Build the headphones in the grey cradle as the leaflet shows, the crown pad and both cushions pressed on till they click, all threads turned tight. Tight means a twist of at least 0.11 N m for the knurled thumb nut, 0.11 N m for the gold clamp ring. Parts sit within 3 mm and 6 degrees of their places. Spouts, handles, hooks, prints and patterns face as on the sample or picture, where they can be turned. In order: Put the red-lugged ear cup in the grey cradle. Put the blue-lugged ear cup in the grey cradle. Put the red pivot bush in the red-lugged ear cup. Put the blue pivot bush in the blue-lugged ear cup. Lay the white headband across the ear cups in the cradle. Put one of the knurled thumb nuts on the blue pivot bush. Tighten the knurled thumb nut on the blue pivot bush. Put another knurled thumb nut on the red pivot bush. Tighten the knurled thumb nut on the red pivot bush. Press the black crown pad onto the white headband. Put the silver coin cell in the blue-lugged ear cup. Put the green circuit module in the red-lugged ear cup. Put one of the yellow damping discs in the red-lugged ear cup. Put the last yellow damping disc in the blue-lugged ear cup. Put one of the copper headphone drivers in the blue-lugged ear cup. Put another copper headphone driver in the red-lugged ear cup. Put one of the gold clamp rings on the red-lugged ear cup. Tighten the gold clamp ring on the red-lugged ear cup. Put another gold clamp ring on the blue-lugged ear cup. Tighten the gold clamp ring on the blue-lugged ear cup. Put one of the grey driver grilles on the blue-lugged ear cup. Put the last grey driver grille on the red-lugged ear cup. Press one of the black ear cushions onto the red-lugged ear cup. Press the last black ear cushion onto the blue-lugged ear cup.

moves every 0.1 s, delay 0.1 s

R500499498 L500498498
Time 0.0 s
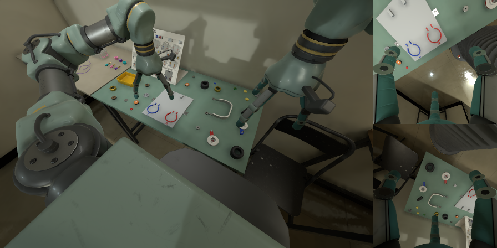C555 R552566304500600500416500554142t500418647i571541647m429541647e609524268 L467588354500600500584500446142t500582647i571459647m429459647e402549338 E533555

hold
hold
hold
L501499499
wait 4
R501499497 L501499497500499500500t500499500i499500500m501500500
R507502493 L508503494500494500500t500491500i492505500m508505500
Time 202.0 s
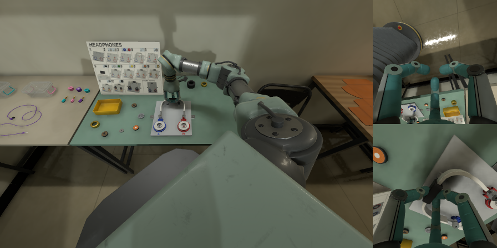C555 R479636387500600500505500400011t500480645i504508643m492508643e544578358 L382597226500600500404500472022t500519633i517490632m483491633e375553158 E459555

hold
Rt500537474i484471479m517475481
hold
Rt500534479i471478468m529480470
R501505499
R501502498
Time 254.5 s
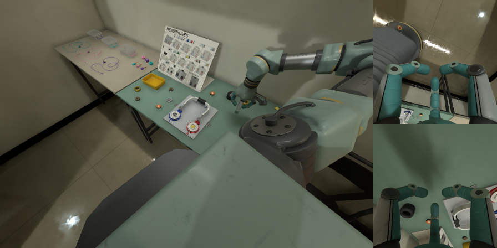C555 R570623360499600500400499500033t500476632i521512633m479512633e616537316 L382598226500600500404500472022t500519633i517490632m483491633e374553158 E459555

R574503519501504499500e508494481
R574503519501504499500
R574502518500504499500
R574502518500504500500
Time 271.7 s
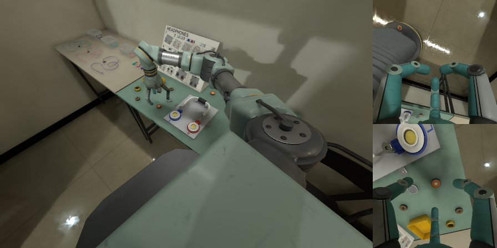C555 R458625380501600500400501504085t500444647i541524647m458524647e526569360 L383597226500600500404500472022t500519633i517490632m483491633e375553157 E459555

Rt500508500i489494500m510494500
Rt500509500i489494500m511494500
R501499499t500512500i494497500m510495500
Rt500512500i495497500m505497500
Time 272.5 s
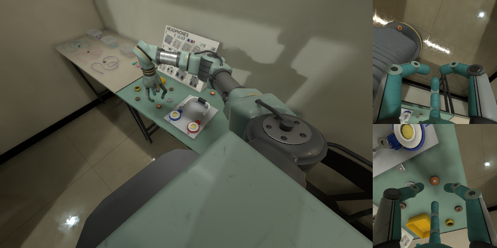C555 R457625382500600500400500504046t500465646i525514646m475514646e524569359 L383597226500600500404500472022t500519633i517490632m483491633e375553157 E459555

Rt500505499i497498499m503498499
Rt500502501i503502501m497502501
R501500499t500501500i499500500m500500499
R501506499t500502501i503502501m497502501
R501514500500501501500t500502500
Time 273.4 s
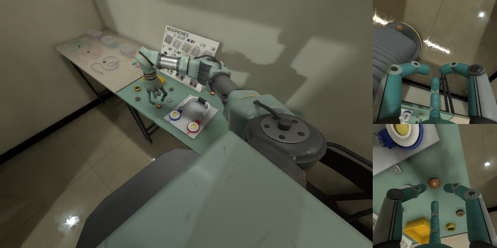C555 R457632382500600500400500504042t500471647i525515647m475514647e523573358 L383597226500600500404500472022t500519633i517490632m483491633e375553157 E459555

R501525500
R501518499
R501510499
hold
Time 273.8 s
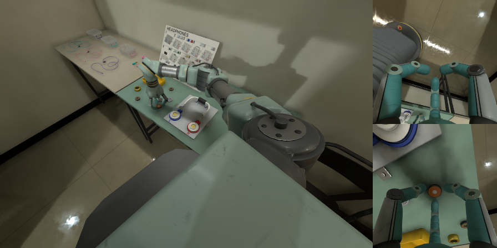C555 R456642382500600500400500504042t500471647i525515647m475514647e522579357 L383597226500600500404500472022t500519633i517490632m483491633e375553157 E459555

hold
hold
Rt500505500i496497500m504498500
hold
Rt500505500m504498500
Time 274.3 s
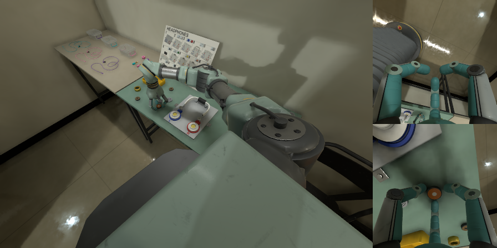C555 R456643382500600500400500504041t500472647i525514647m475514647e522579356 L383597226500600500404500472022t500519633i517490632m483491633e375553157 E459555

Rt500505500i496498500m504498500
Rt500505500i496498500m504498500
Rt500505500i496498500m504498500
Rt500501500i499500500m504497500
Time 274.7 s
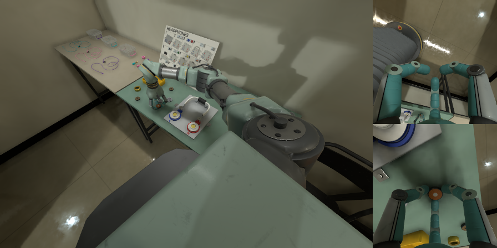C555 R456643382500600500400500504030t500478647i521512647m480512647e522579356 L383597226500600500404500472022t500519633i517490632m483491633e375553157 E459555

Rt500503498i496498498m504498498
Rt500506497i491495496m508495496
Rt500510496i487492494m512493494
Rt500510496
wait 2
R502495500
R502490500
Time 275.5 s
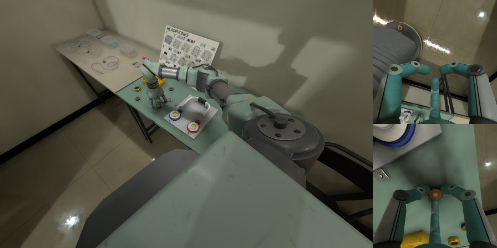C555 R456643382500600500400500504026t500480646i519511646m482511646e522579356 L383597226500600500404500472022t500519633i517490632m483491633e375553157 E459555

R501479500
R501469499
R504457497
R511452493
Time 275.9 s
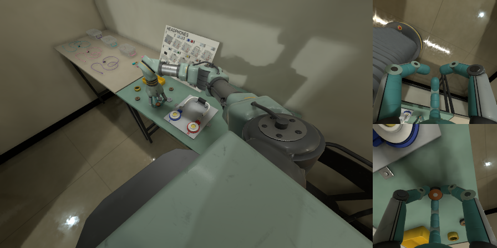C555 R456638382500600500400500504026t500480646i519511646m482511646e523576357 L383597225500600500404500472022t500519633i517490632m483491633e375553157 E459555

R525458482
R540472471499501500500
R551489463
R553500461499502500500
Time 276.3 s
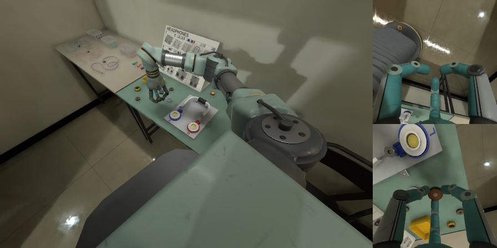C555 R463624378500600500400500504026t500480646i519511646m482511646e532569360 L383597226500600500404500472022t500519633i517490632m483491633e376553157 E459555

R546505466
R536505473
R525504481
R516502488
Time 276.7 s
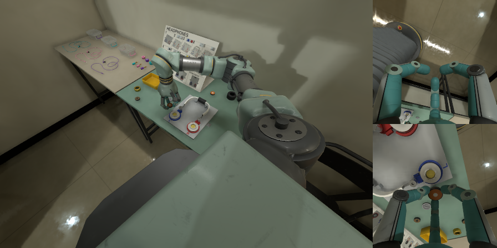C555 R478625366499600500400499506026t500480646i519511646m482511646e549571359 L382597226500600500404500472022t500519633i517490632m483491633e375553157 E459555

R509501493
hold
hold
hold
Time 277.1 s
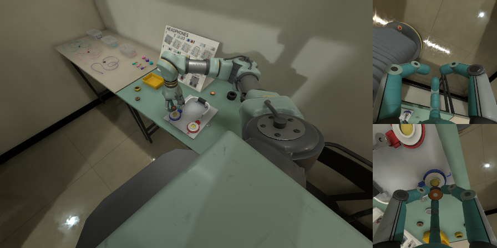C555 R483626363500600500400500506026t500480646i519511646m482511646e553572359 L382597226500600500404500472022t500519633i517490632m483491633e375553157 E459555

hold
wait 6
R501507499
R502515499501501500500
R502523499
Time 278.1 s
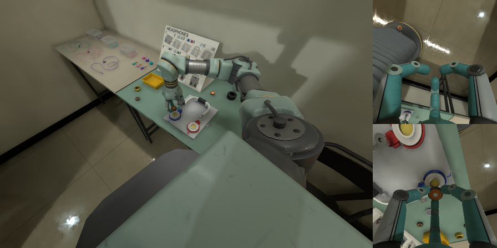C555 R483627363500600500400500506026t500480646i519511646m482511646e553572358 L382597226500600500404500472022t500519633i517490632m483491633e375553157 E459555

R502523499
R501518500
R501512500
R501507500
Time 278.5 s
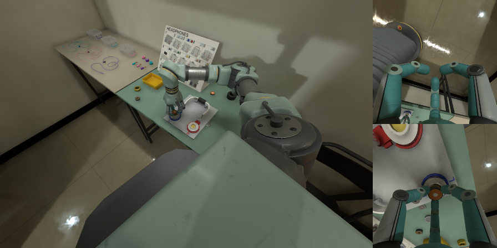C555 R483635363500600500400500506026t500480646i519511646m482511646e554576357 L382597226500600500404500472022t500519633i517490632m483491633e375553157 E459555

R501505499
R501504499
R501504499
hold
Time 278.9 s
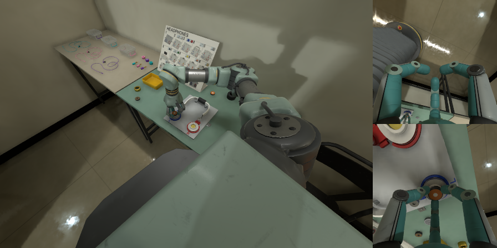C555 R483637363500600500400500507026t500480646i519511646m482511646e554578357 L382597226500600500404500472022t500519633i517490632m483491633e375553157 E459555

hold
R501500500
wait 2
Rt500504498i494496497m506497497
Rt500501500i499500500m501500500
Rt500499500i501501500m499501500
Rt500497500i502501500m497501500
Rt500496500i503502500m497502500
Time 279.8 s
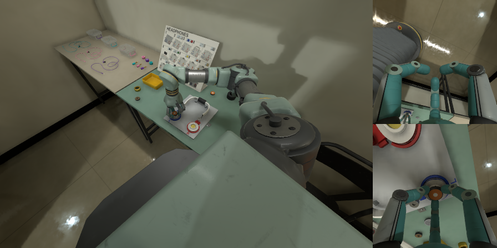C555 R483637363500600500400500507029t500479646i520512646m480512646e554578357 L382597226500600500404500472022t500519633i517490632m483491633e375553158 E459555

Rt500496500i503502500m496502500
Ri503502500m498501500
Rt500498500
Ri501500500
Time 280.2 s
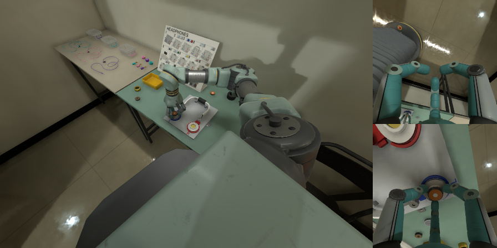C555 R483638363500600500400500507037t500475646i523514646m477513646e554578357 L382597226500600500404500472022t500519633i517490632m483491633e375553157 E459555

Rt500499500
Rt500499500m499500500
Rt500499500
hold
Rt500499500
R501494499t500498500i501501500m498501500
R501486499
R502473500m499501500
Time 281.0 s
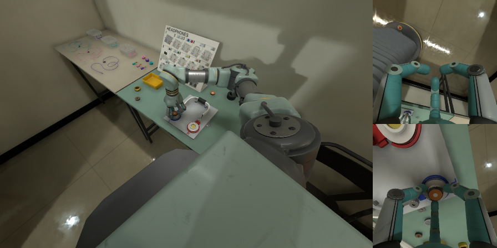C555 R483637363500600500400500507040t500472646i524514646m476514646e554578357 L382597226500600500404500472022t500519633i517490632m483491633e375553157 E459555

R503460501500502500500
R513456506500505500500
R527461514500508500500
R544475524500511500500
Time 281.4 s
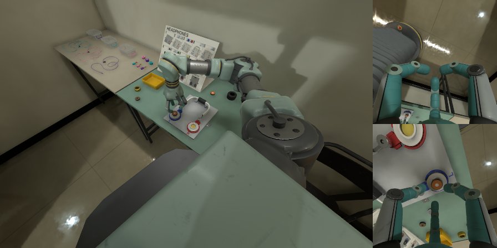C555 R485625364500600501400500510042t500471646i525514646m475514646e555572358 L382597226500600500404500472022t500519633i517490632m483491633e375553157 E459555

R555490531500513500500
R561501536500514500500
R562506538500515500500
R561506540500514500500
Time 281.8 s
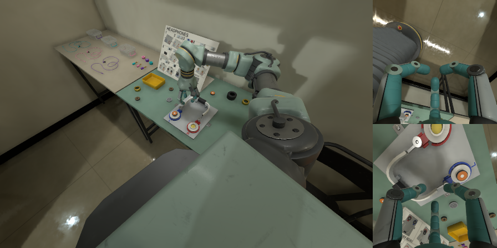C555 R503621375500600501403500524042t500471646i525514646m475514646e569567355 L382597226500600500404500472022t500519633i517490632m483491633e375553157 E459555

R559506542500514500500
R557505544500513500500
R555503547500512500500
R553502548500509499500
